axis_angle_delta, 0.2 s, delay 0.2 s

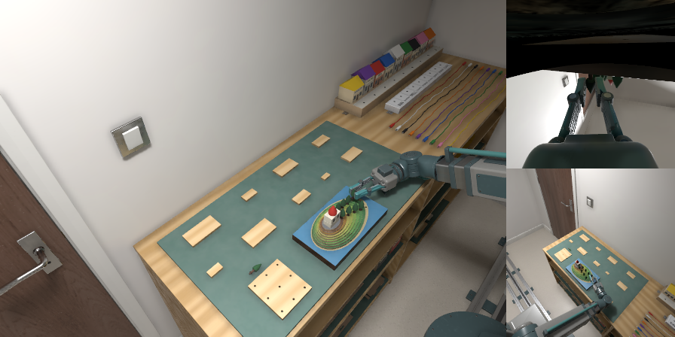R 580 144 907, 31 95 -7, -95 31 0, 15. Base. Camera 247 843 1696, 56 -48 -68, -69 -72 -7

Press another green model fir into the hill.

position: 0.1 -0.1 -1.2; rotation: 0.25 -0.97 -0.02 0.5; gripper: 0.0
base: 0.0 0.0 0.0
